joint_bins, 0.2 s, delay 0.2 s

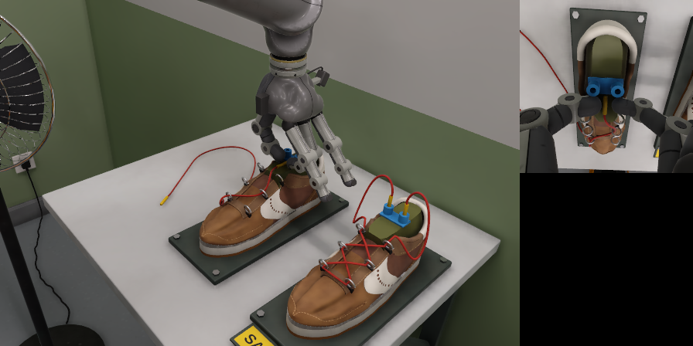R joints -3 42 -33 77 3 76 56, 689 -197 121, 5 -2 -100, -33 -94 0, 12, tips 0 -18 158, 30 122 159, 0 17 161, -30 122 159. Torso joints 684. Camera 36 -491 551, 74 40 -54, 48 -87 3

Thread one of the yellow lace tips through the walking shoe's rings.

125 121 127 138 128 124 129 21 128 128 128 128 128 128 128 128 128 128 128 128 128
